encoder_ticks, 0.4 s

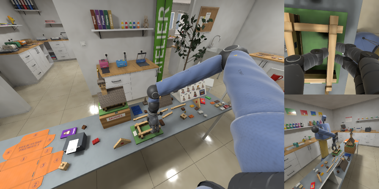R joints 103 40 -125 127 -64 -4 -18, 560 -207 74, -6 -2 -100, -98 -17 6, 10, tips 0 -17 175, 15 15 177, -15 15 178. Torso joints 683. Base. Camera 142 -25 773, 77 -18 -61, -22 -97 0
3221,2502,630,3487,1314,2003,1845,10,0,-17,175,15,15,177,-15,15,178,683,0,0,2048

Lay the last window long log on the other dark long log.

3215,2502,630,3484,1317,1997,1841,0,0,10,162,15,-6,168,-15,-5,168,683,0,0,2048
